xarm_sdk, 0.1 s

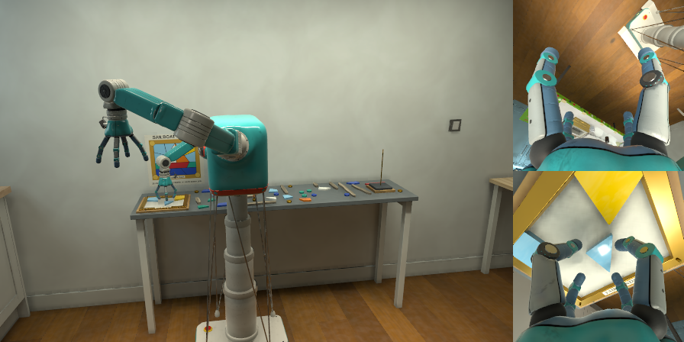R 387 -473 48, 0 -2 -100, -14 99 -2, 65, tips 0 -39 123, 39 0 123, 0 39 123, -40 0 123. L 388 428 485, 0 0 -100, 0 -100 0, 126, tips 0 73 123, 73 0 123, 0 -73 123, -73 0 123. Base. Camera 98 1600 738, -12 -96 -26, -99 12 -2
right.set_servo_cartesian([387.3, -473.0, 48.5, -178.8, 0.0, -172.1])
right.set_gripper_position(437)
right.move_thumb(0.0, -38.9, 123.0)
right.move_index(38.9, 0.0, 123.0)
right.move_middle(0.0, 39.2, 122.9)
right.move_ring(-39.8, 0.0, 122.7)
left.set_servo_cartesian([388.5, 428.4, 484.8, 180.0, 0.1, 0.0])
left.set_gripper_position(850)
left.move_thumb(0.0, 72.7, 123.1)
left.move_index(72.8, 0.0, 123.1)
left.move_middle(0.0, -72.8, 123.1)
left.move_ring(-72.8, 0.0, 123.1)
base.move(0.0, 0.0, 0.0)

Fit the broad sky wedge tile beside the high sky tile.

right.set_servo_cartesian([380.7, -467.9, 48.0, -179.7, -0.6, -171.4])
right.set_gripper_position(436)
right.move_thumb(0.0, -39.0, 123.0)
right.move_index(38.4, 0.0, 122.9)
right.move_middle(0.0, 39.1, 122.7)
left.set_servo_cartesian([389.1, 428.3, 484.6, 180.0, 0.0, 0.0])
